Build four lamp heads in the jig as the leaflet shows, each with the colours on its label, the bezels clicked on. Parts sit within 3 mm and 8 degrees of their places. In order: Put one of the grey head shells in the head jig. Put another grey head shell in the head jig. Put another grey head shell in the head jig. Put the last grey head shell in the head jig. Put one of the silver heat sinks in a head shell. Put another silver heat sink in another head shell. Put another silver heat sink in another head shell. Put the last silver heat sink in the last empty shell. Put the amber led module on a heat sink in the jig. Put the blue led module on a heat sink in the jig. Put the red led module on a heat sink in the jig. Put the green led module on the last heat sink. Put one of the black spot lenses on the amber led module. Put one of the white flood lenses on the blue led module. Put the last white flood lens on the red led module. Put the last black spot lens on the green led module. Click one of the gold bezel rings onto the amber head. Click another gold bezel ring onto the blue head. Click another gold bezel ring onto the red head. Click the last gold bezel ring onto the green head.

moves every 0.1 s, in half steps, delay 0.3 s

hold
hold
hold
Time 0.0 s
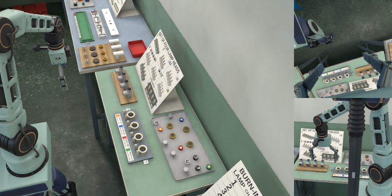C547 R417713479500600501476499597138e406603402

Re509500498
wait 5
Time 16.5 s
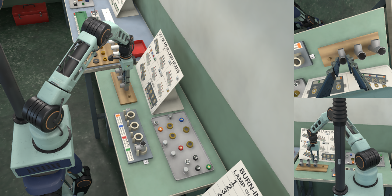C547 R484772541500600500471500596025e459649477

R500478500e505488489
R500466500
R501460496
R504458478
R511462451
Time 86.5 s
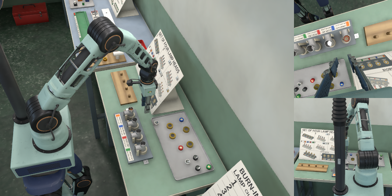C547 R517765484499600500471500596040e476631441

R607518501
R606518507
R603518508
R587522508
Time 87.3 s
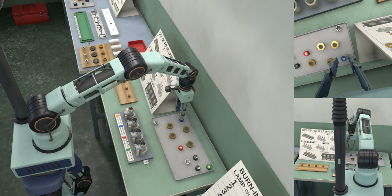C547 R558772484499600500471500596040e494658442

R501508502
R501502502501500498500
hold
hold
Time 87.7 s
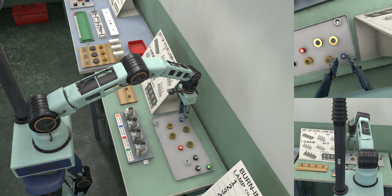C547 R561776485499600500471500596040e496666443

hold
R498516499
R498530499
R498534499
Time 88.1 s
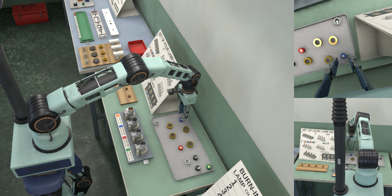C547 R561776485500600500471500596040e496666443

R500528500
R500516500
R500508500
hold
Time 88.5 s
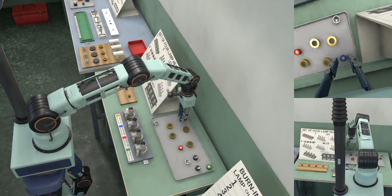C547 R561783485500600500471500596040e497670444

hold
R500500500500500500473
hold
hold
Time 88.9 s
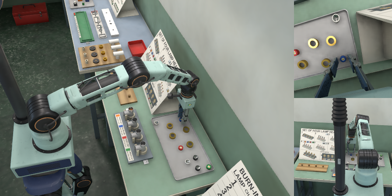C547 R561784485500600500471500596040e497670444

hold
hold
hold
hold
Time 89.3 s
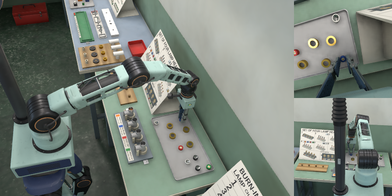C547 R561784485500600500471500596023e497670444

hold
R500488500
R498476499
R485464496
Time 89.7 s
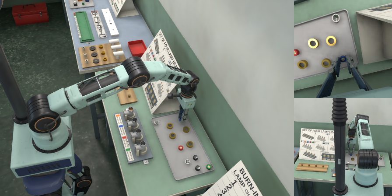C547 R561784485500600500471500596022e497670444

R467458491
R439458486e479420478
R416464480e469410477
R404466479
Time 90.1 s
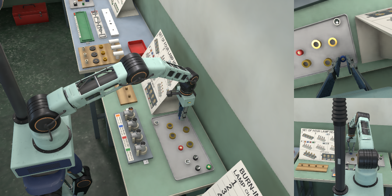C547 R559778484500600500471500596022e496666444

R402466479
R402468479
R401468476
R402468479
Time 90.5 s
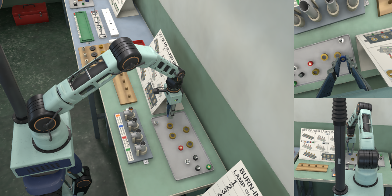C547 R540770480501600500471500596022e489646439

R402470479
R402472479
R409476478
R424488482
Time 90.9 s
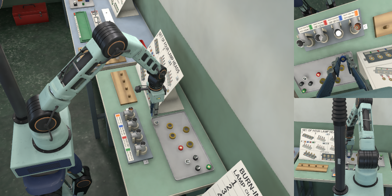C547 R519763475501600500472500596022e477630437

R441502487
R467514493
R488520497
R496516499
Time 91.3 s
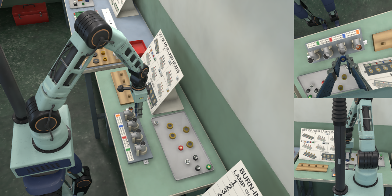C547 R499760471501600500471500596022e464619435

R500508500
hold
hold
hold
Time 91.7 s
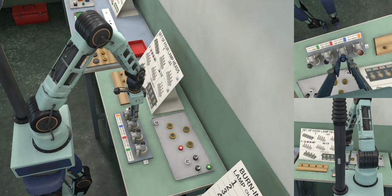C547 R497763470500600500472500596022e465620436

R500502500
R500506500
R500508500
R500508500
R500508500
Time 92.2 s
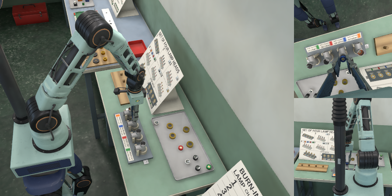C547 R497764470500600500472500596022e466620436

R500510500
R502508501
R502508501
R500506500
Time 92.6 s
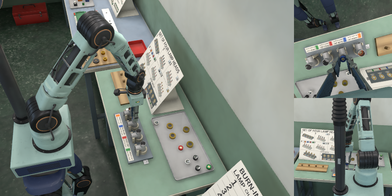C547 R497766470500600500472500596022e467621437

hold
hold
R498500499500500500517
hold
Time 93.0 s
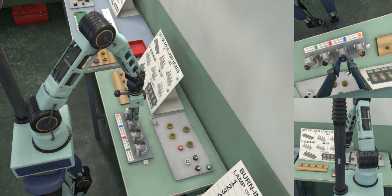C547 R497767470500600500472500596022e468622438

hold
hold
hold
hold
R502496501
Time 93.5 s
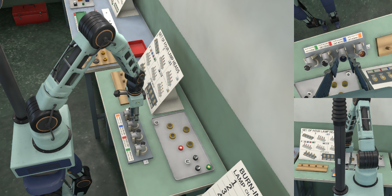C547 R497767470500600500471500596040e467622438

R502490501
R512482495
R526476486
R555484473
R579498459
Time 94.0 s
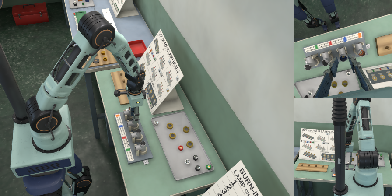C547 R498766470500600500471500596040e467621437

R591510453
R595514452
R593516454e551538462
R593518452e549540461
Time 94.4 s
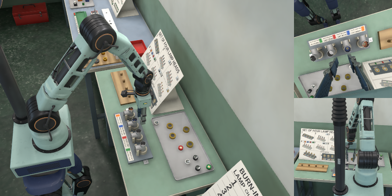C547 R508763464500600500471500596040e470622432

R591518451e545542468
R593520454e542544472
R593520454e542548474
R586520454e540550475
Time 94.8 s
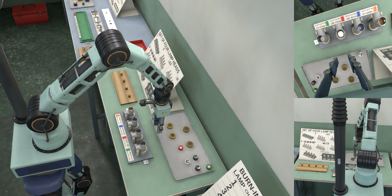C547 R529766454499600500471500596040e482630424

R572522463e534546482
R552526474e526540486
R528526487501500498500e517528496
R509524496
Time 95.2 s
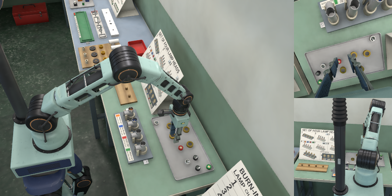C547 R549770443499600500471500596040e491641417

R502514501
R500506500
hold
R500502500
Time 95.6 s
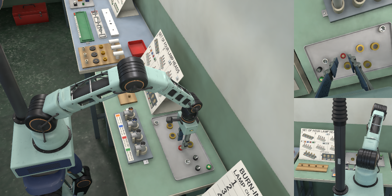C547 R556776440500600500471500596040e496648416

hold
hold
R500514500
R498530499
R498534499
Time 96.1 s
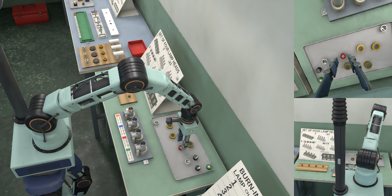C547 R556777440500600500471500596040e496648416

R500526500
R500518500
R500508500
R500502500
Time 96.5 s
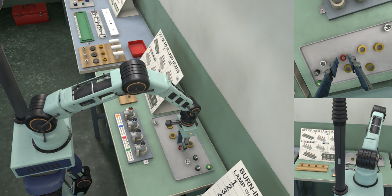C547 R556782439500600500471500596040e497652417

hold
R500500500500500500473
hold
hold
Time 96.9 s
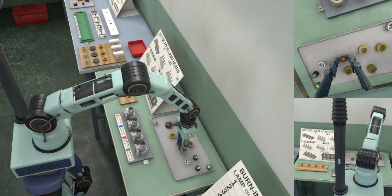C547 R556784439500600500471500596040e498653417

hold
hold
hold
hold
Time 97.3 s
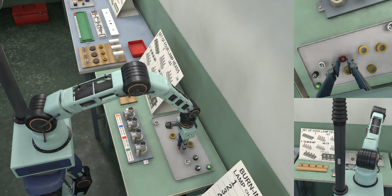C547 R556784439500600500471500596024e498653417

hold
R500490500
R498476501
R484462504
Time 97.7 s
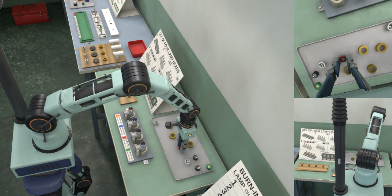C547 R556784439500600500471500596023e498653417

R467454508
R440454515
R416458520
R404460520
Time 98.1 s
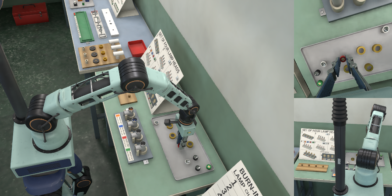C547 R552777440501600500471500596023e494646417

R403460522
R403460522
R403462522
R401464522
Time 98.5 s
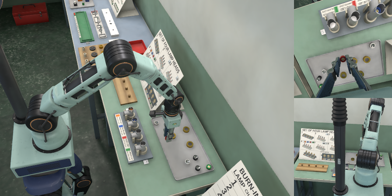C547 R535769444501600500471500596023e486634419

R405470523
R418484520
R438500515
R465514507
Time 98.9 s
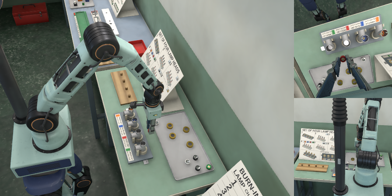C547 R514761449501600500471500596023e473621422

R485520502
R498516501
R500508500
R500502500
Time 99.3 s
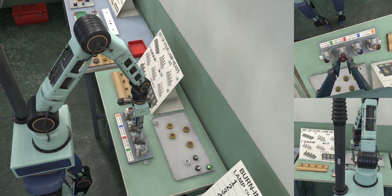C547 R503762452500600500471500596023e466617425

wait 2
R500502500
R500506500
R502508501
R502508501
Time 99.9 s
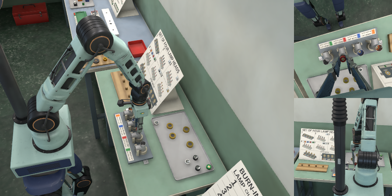C547 R503763452500600500471500596023e468618426

R500508500
R500508500
R500508500
R500508500
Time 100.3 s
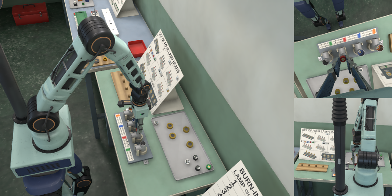C547 R503765452500600500471500596023e469619426

R500508500
hold
hold
hold
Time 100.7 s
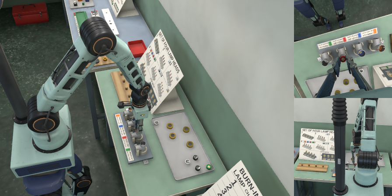C547 R503767452500600500471500596023e470620427

R500500500500500500517
hold
hold
hold
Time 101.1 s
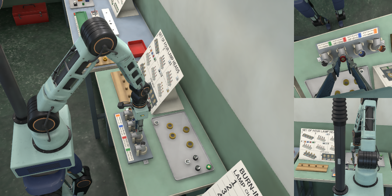C547 R503767452500600500471500596023e470621427

hold
hold
R500494500
R502488501
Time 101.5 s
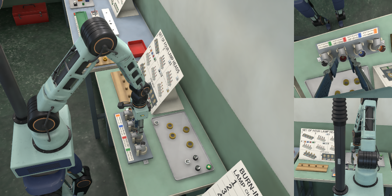C547 R503767452500600500472500596040e470621427

R512480495
R528476487
R558486474
R584500462
R598508457
